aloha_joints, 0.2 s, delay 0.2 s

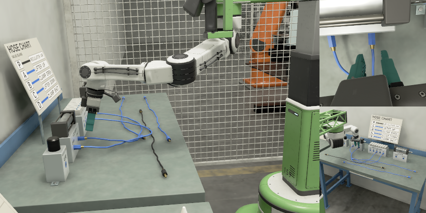R joints -55 79 87 80 -72 -78 -29, 914 117 94, 25 2 -97, 6 -100 0, 31. Torso joints 437. Base. Camera 778 1366 503, -11 -96 -27, -99 13 -4
[-0.955, 1.387, 1.525, 1.396, -1.258, -1.363, -0.504, 0.33, 0.437, 0.000, 0.000, 0.000]

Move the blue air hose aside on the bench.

[-0.958, 1.407, 1.516, 1.520, -1.231, -1.488, -0.935, 0.22, 0.437, 0.000, 0.000, 0.000]
